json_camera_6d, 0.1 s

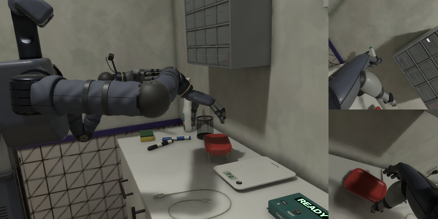R 163 43 1045, 20 94 29, 98 -17 -14, 92, tips 15 -7 124, 21 100 125, 4 100 125, -13 100 122, -28 99 105. L -43 -165 1251, 90 1 -43, -43 20 -88, 96, tips 15 12 123, 21 -106 124, 4 -106 125, -13 -107 122, -28 -104 102. Camera 1300, -7 -97 -23
{"right": {"position": [0.163, 0.043, 1.045], "rotation": [0.078, -0.312, 0.947, 0.977, -0.167, -0.135], "gripper": 0.092, "thumb": [0.015, -0.007, 0.124], "index": [0.021, 0.100, 0.125], "middle": [0.004, 0.100, 0.125], "ring": [-0.013, 0.100, 0.122], "little": [-0.028, 0.099, 0.105]}, "left": {"position": [-0.043, -0.165, 1.251], "rotation": [-0.076, -0.980, -0.182, -0.426, 0.197, -0.883], "gripper": 0.096, "thumb": [0.015, 0.012, 0.123], "index": [0.021, -0.106, 0.124], "middle": [0.004, -0.106, 0.125], "ring": [-0.013, -0.107, 0.122], "little": [-0.028, -0.104, 0.102]}}

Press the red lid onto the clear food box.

{"right": {"position": [0.125, 0.039, 1.025], "rotation": [0.060, -0.373, 0.926, 0.948, -0.271, -0.170], "gripper": 0.092, "thumb": [0.015, -0.006, 0.124], "index": [0.021, 0.100, 0.125], "middle": [0.004, 0.100, 0.125], "ring": [-0.013, 0.100, 0.122], "little": [-0.028, 0.100, 0.105]}, "left": {"position": [-0.043, -0.165, 1.251], "rotation": [-0.076, -0.980, -0.183, -0.425, 0.198, -0.883], "gripper": 0.096, "thumb": [0.015, 0.012, 0.123], "index": [0.021, -0.106, 0.124], "middle": [0.004, -0.106, 0.125], "ring": [-0.013, -0.107, 0.122], "little": [-0.028, -0.104, 0.102]}}
